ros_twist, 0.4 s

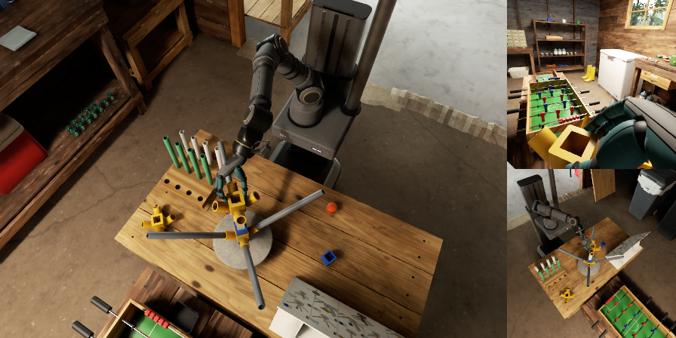R 635 20 1122, 48 45 -75, 71 -71 3, 39, tips 14 12 105, 18 64 106, 3 64 107. Base. Camera 927 273 1918, -42 -27 -87, -49 87 -3

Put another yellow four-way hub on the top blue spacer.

twist: {linear: {x: 0.001, y: 0.001, z: -0.060}, angular: {x: 0.00, y: 0.00, z: 0.00}}
gripper: {position: 0.024}
thumb: {thumb_x: 0.000, thumb_y: 0.000, thumb_z: 0.000}
index: {index_x: 0.000, index_y: 0.000, index_z: 0.000}
middle: {middle_x: 0.000, middle_y: 0.000, middle_z: 0.000}
cmd_vel: {linear: {x: 0.000, y: 0.000}, angular: {z: 0.000}}
